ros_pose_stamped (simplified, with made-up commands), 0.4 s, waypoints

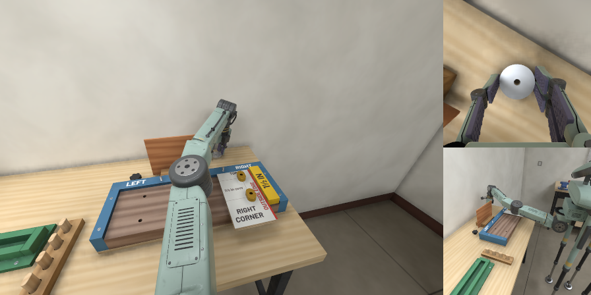R 942 -220 26, 25 12 -96, 43 -90 0, 54. Base. Camera 242 -27 493, 82 -26 -52, -30 -95 0
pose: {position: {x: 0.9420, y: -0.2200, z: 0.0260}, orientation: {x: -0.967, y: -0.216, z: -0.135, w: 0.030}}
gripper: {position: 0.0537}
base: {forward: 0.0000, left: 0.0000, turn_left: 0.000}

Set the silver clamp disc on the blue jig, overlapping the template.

pose: {position: {x: 0.8922, y: -0.2367, z: 0.1026}, orientation: {x: -0.970, y: -0.200, z: -0.133, w: 0.029}}
gripper: {position: 0.0446}
